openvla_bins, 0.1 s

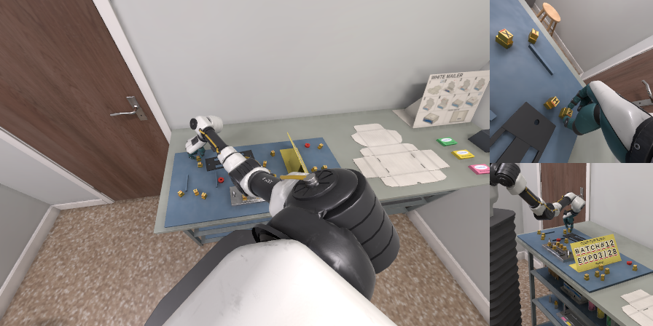R -244 -31 845, -6 47 88, -94 28 -21, 8, tips 15 30 124, 15 63 125, 6 44 74, -10 40 66, -22 39 60. Base. Head -46 53. Camera 1548, 0 -60 -80

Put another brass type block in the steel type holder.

128 128 128 128 128 128 7 128 129 128 128 128 128 128 128 128 128 128 128 128 128 128 128 128 128 128 128
